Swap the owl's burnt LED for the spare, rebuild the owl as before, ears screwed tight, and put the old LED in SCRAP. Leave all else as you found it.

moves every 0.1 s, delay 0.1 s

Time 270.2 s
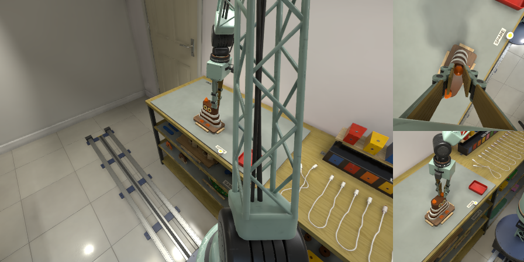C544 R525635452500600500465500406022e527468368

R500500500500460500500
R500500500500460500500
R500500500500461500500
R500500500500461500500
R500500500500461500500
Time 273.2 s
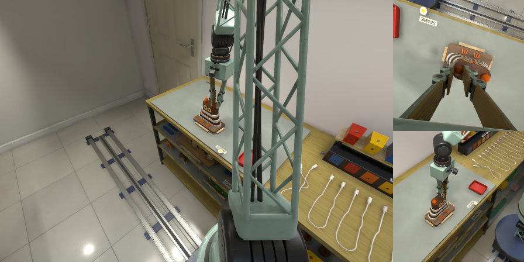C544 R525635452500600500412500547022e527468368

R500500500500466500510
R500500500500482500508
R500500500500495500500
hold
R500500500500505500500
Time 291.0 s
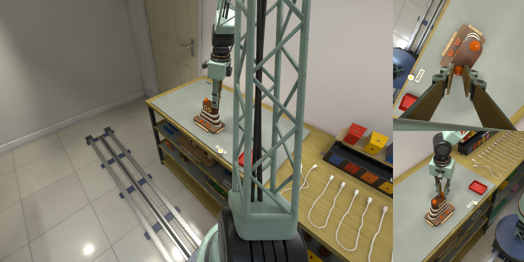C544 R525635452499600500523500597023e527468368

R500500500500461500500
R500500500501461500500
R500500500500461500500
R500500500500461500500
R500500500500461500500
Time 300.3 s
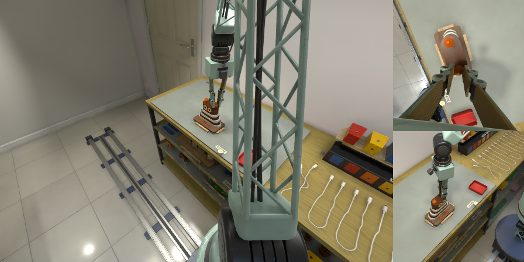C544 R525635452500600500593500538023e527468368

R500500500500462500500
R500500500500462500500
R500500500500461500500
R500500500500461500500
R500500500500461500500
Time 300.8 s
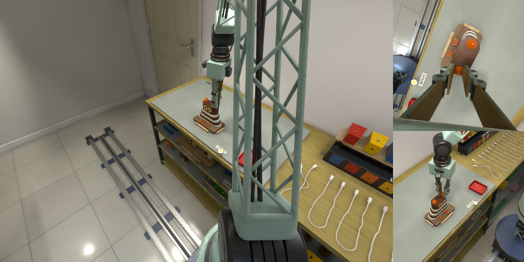C544 R525635452500600500534500594023e527468368

R500500500500461500500
R500500500500461500500
R500500500500462500500
R500500500500461500500
R500500500500461500500
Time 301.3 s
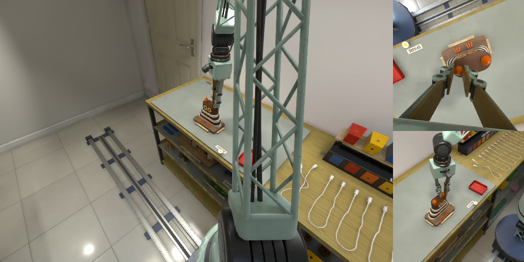C544 R525634452500600500461500592023e527468368

R500500500500461500500
R500500500500462501500
R500500500500461501500
R500500500501461500500
R500499500501472500500
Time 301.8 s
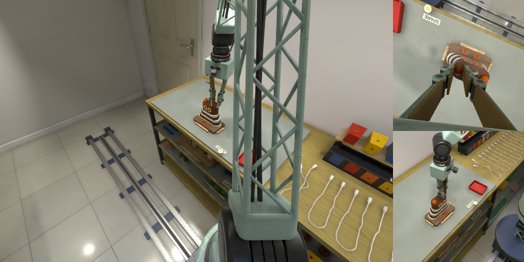C544 R525634452500600499412500547023e527468368

R500498500500488500500
hold
hold
R500499500
R500500500500500500510
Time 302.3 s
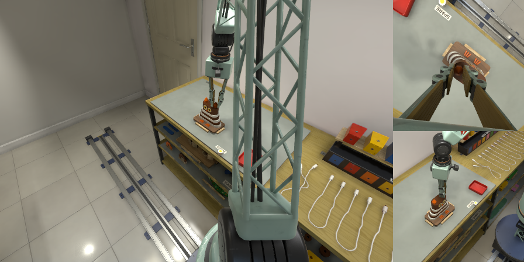C544 R525634452500600500405500530023e527468368

R500500500500500500508
hold
hold
R500500500500503500500
R500500500500517500500
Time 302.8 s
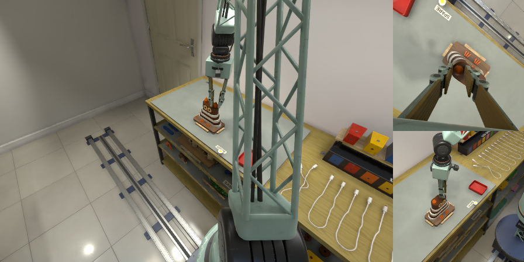C544 R525634452500600500405500531031e527468368

R500500500500532500500
R500500500500538500500
R500500500500539500500
R500500500500540500500
R500500500500540500500
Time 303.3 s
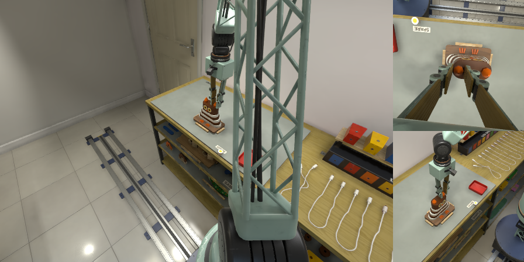C544 R525634452500600500448500585031e527468368

R500500500500539500500
R500500500500539500500
R500500500500539500500
R500500500500539500500
R500500500500539500500
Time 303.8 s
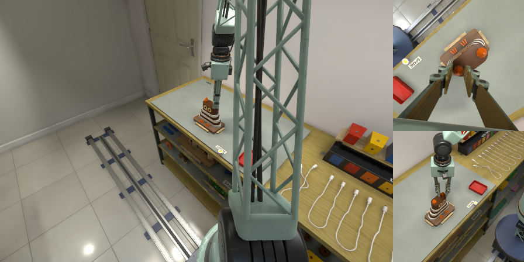C544 R525634452500600500521500598031e527467367

R500500500500539500500
R500500500499539500500
R500500500499539500500
R500500500500539500500
R500500500500539500500
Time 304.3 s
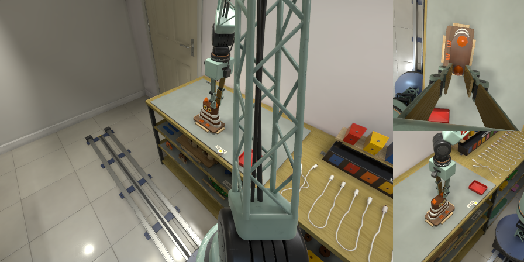C544 R525634452500600500583500556031e527468368

R500500500500539500500
R500501500500539500500
R500500500500539500500
R500500500500539500500
R500500500500539500500
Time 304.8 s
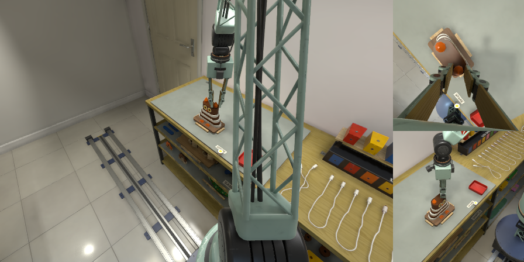C544 R525635452500600500599500484031e527467368

R500500500500539500500
R500500500500539500500
R500500500500539500500
R500500500500539500500
R500500500500539500500
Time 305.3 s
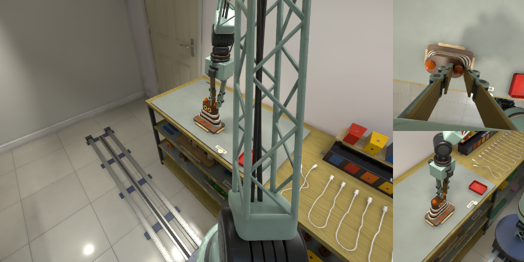C544 R525635452500600500560500420031e527467368

R499500500500539500500
R500500500500540500500
R500500500500539501500
R500500500500539501500
R500500500500539500500
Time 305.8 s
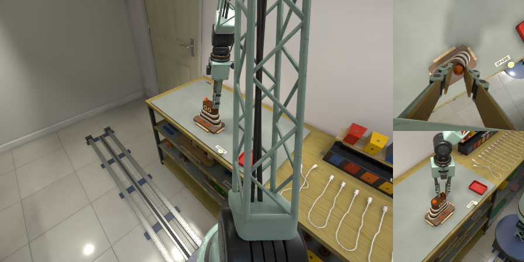C544 R525635452499600500489500401031e527467368

R500500500499539500500
R500500500500539500500
R500500500500540500500
R500499500500539500500
R500500501500539500500
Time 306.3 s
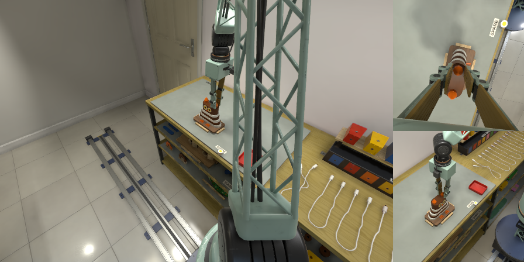C544 R525634452500600500428500431031e527468368

R500500500500529500500
R500500500500512500500
hold
R500500500500499500487
hold
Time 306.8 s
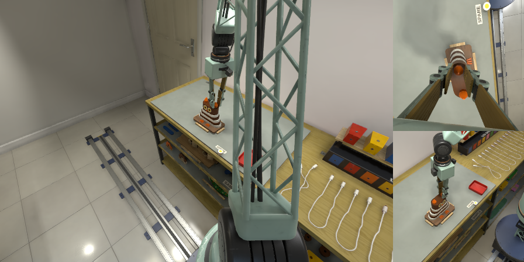C544 R525634452500600500409500458031e527467368

R500500500500500500500
hold
hold
R500500500500500500493
R500500500500500500504
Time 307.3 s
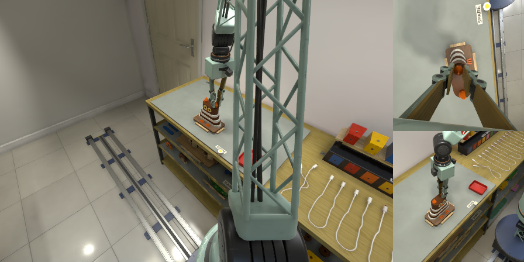C544 R525634452500600500409500458023e527467368

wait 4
R500500500500483500500
R500500500500466500500
R500500500500461500500
R500500500500461500500
R500500500500462500500
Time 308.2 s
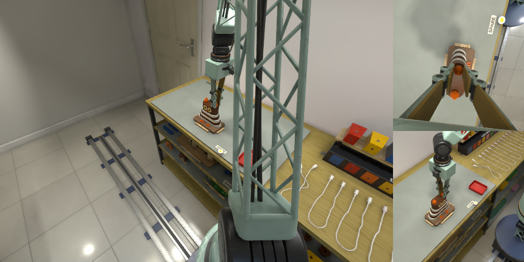C544 R525634452500600500434500425023e527468368

R500500500500461500500
R500500500500461500500
R500500500500462500500
R500500500500461500500
R500500500500461500500
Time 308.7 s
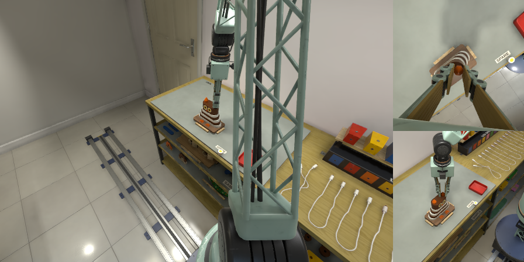C544 R525634452500600500502500400023e527468368

R500500500500462500500
R500500500500461500500
R500500500500461500500
R500500500500462500500
R500500500500461500500
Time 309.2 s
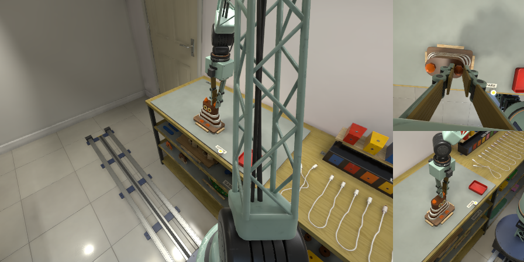C544 R525634452500600500570500429023e527468368

R500500500501461500500
R500500500501461500500
R500500500500461500500
R500500500500461500500
R500500500500461500500
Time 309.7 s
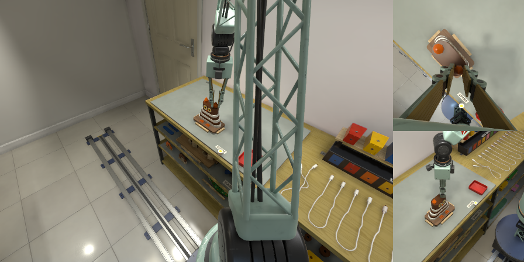C544 R525634452500600500600500497023e527467367

R500500500500461500500
R500500500500462500500
R500500500500462500500
R500500500500461500500
R500500500500461500500
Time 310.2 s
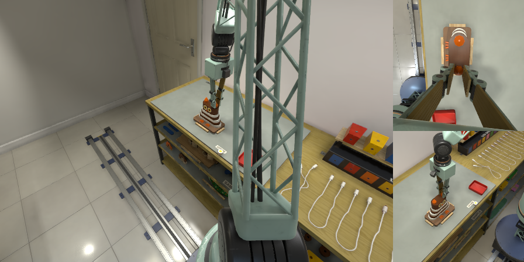C544 R525634452500600500575500566023e527467368

R500500500500462500500
R500500500500461500500
R500500500500461500500
R500500500500461500500
R500500500500461500500
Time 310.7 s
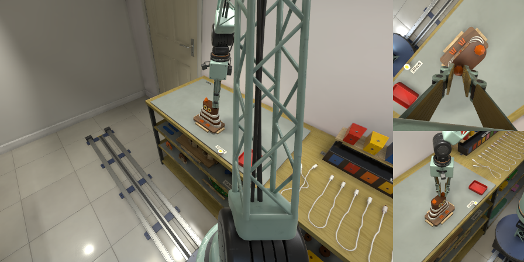C544 R525634452500600500509500600023e527468368

R500500500500461500500
R500500500500462500500
R500500500500462500500
R500500500500461501500
R500500500500461501500
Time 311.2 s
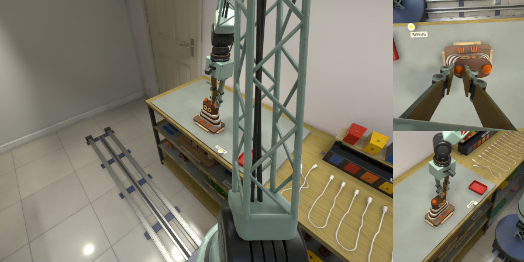C544 R525634452500600500439500579023e527468368

R500500500500461500500
R500499500501471500500
R500498500500488500500
R500498500500498500500
R500499500
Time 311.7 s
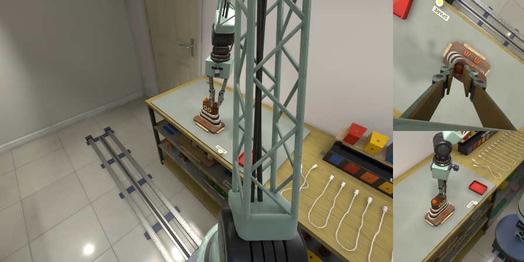C544 R525634452500600500406500534023e527467367

hold
hold
R500499500
R500495500500502500500
R500492500500504500500
R503493501500507500500
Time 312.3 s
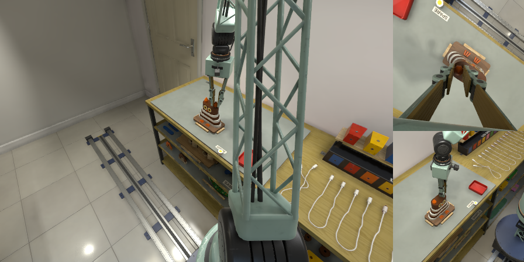C544 R525633452500600500407500535023e527467367

R508495504500513500500
R517497507499521500500
R525499510500529500500
R531500512500534500500
R533500512500537500500
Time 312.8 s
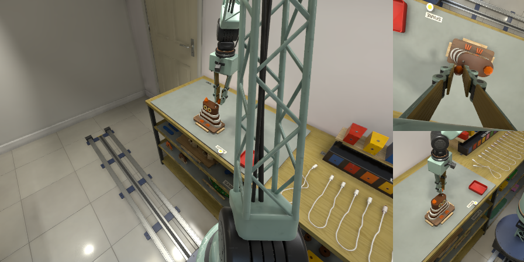C544 R533630456499600499428500569023e533468368

R531504513500538499500
R527509511500538499500
R522513509501537498500
R518517506501537498500
R514522505500538498500
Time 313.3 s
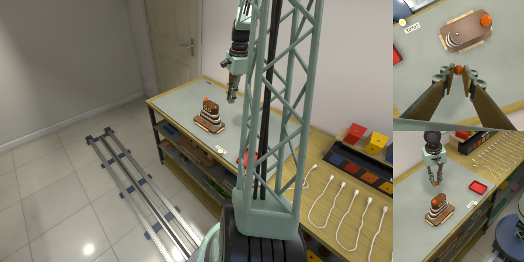C544 R548634462499600499493501600023e541473375

R511526504500538499500
R506530503501538499500
R503533502501538499500
R501534500501538499500
R500536500501538500500
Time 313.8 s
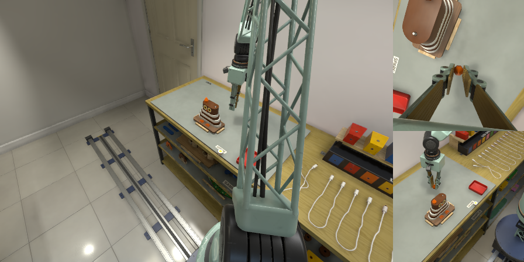C544 R553649464500600499556501583023e543480382

R499535500501537500500
R500534500500535500500
R500528499500528500500
R500521500501520500500
R500513500501511500500
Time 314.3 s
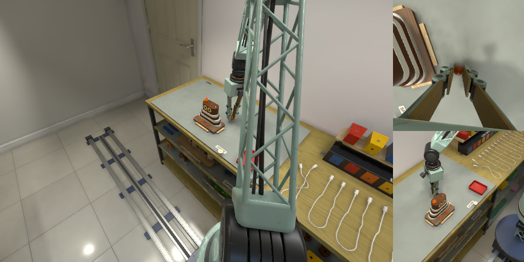C544 R553667463500600499595501531023e544490392

R500509500500504500500
hold
hold
R500501500500500500514
hold
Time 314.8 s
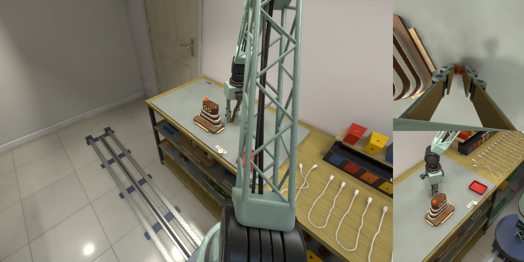C544 R553671464500600500598501521023e545492394

hold
hold
hold
R500496500500503500500
R500490500500507500500
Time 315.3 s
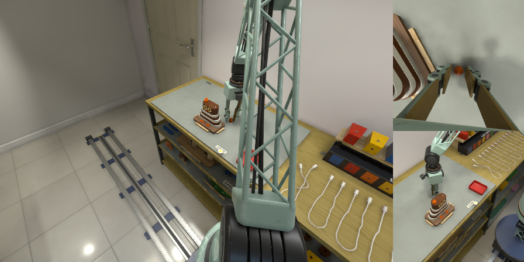C544 R553672464500600499598501520037e545492394

R500479500500514500500
R500470500500521500500
R500460499500528500500
R500455500500534500500
R498452500499537500500
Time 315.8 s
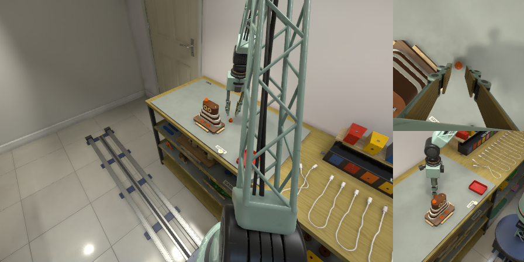C544 R553656463500600501598500481037e544484387

R496453500499537500500
R491459501499537500500
R485465502499537500500
R478473502499536500500
R473478502499535501500
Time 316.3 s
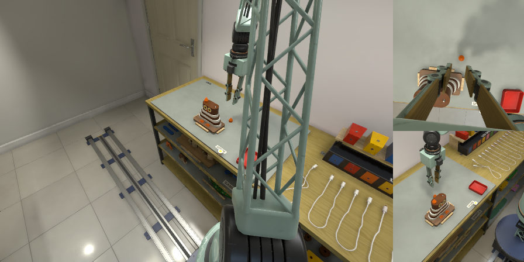C544 R546632464500600500556500417037e538472373

R467484503499535501500
R464491503499534501500
R459495502500533500500
R457498502500533500500
R458500503500530501500
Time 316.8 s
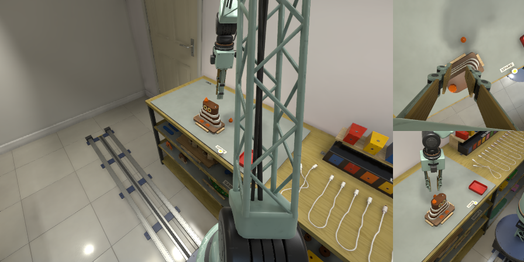C544 R525626465501600500493500400037e527470371

R464500503500526501500
R472499502500520502500
R482500501500513502500
R492501501500507501500
R497501500
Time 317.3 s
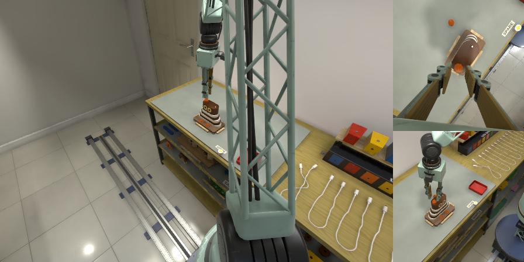C544 R512626466501600500461500408037e521471372

hold
hold
hold
R500504500
R500509500
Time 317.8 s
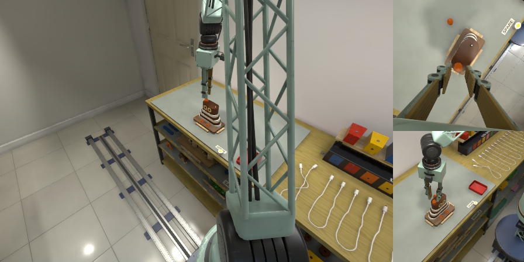C544 R512627466500600500461500408037e521471372

R501515500
R501518500
R500516500
R499510500
R500505500
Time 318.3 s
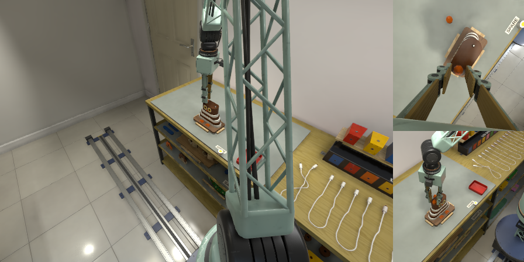C544 R512634466500600499461500408037e520474376

hold
hold
R500499500500500501475
R500500500
hold
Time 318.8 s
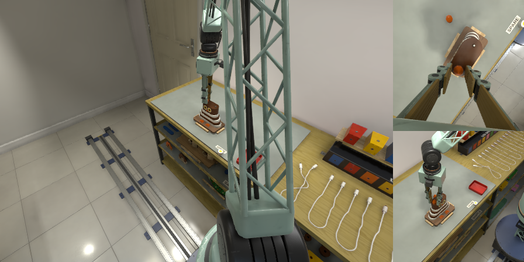C544 R512635466499600500461499408030e521474376

hold
hold
hold
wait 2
R500500500500483500500
R500500500500466500500
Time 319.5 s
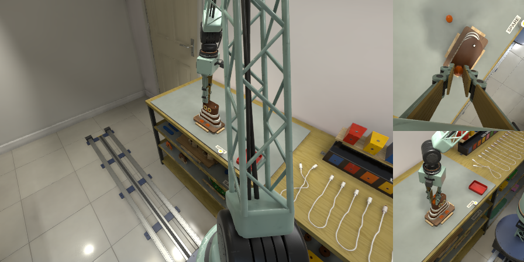C544 R512635466499600500461500408022e521474376

R500500500501460500500
R500500499501460500500
R500500500500460500500
R500500500500460500500
R500500500500460500500
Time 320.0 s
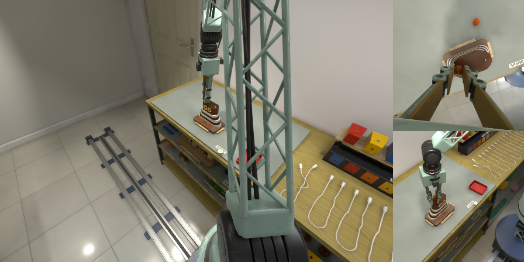C544 R512635466499600500531500405022e521474376

R500500499500460500500
R500500499501461500500
R500500499501461500500
R500500500500460500500
R500500500500460500500
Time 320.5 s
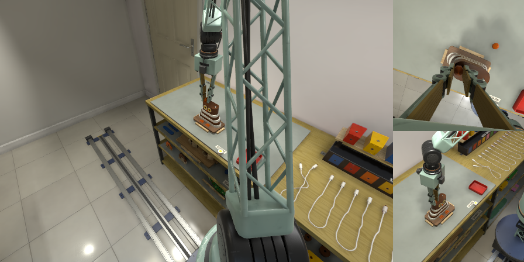C544 R512635466500600500589501454022e521474376

R500500500500460500500
R500500499500461500500
R500500499500461500500
R500500499500460500500
R500500499500460500500
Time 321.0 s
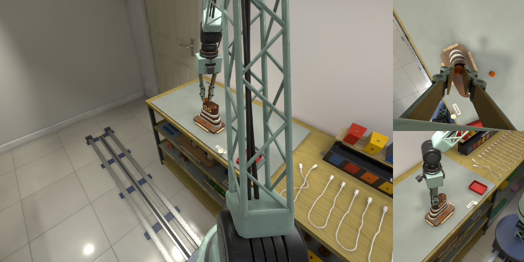C544 R512635466499600500596501528022e521474376

R500500499501461500500
R500500499501461500500
R500500500500460500500
R500500500500460499500
R500500500500461499500
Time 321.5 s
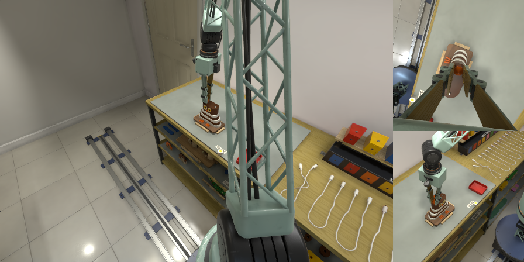C544 R512635466499600500549500587022e521474376

R500500499500461500500
R500500499500460500500
R500500500500460500500
R500500500500460500500
R500500500500461500500
